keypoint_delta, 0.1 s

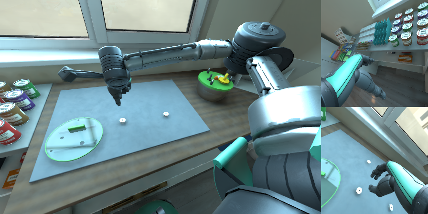R -131 317 347, 0 100 4, -27 -4 96, 22, tips 15 28 125, 24 65 126, 7 66 125, -10 40 66, -21 39 59. L -525 238 -79, 0 100 0, 90 0 -43, 96, tips 15 12 123, 21 -106 124, 4 -106 125, -13 -107 122, -28 -104 102. Base. Head -35 35. Camera 450, 8 70 71, 99 -12 0

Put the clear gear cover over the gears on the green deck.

R450510477500500495496499503t500499500i500500500m500500500r500500499l500500500 L500500500500501500500501500 B500500500
